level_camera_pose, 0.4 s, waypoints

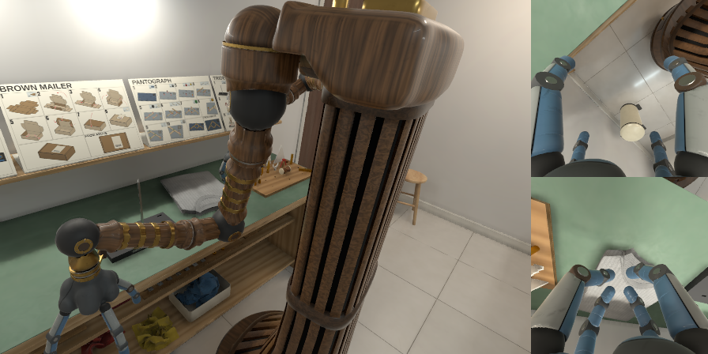R -93 659 1254, -20 98 8, -92 -16 -35, 30, tips 0 -25 179, 30 0 180, 0 25 179, -25 0 179. L -360 723 517, 0 100 0, 56 0 83, 195, tips 0 110 179, 110 0 179, 0 -110 179, -110 0 179. Base. Camera 791, 4 45 89, 100 -10 0
R477665564480598508408484465030t500500500i500500500m500500500r500500500 L410681379500600500556500583195t500500500i500500500m500500500r500500500 B500500500

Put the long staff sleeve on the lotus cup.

R498662596485599506406488467030i495500499
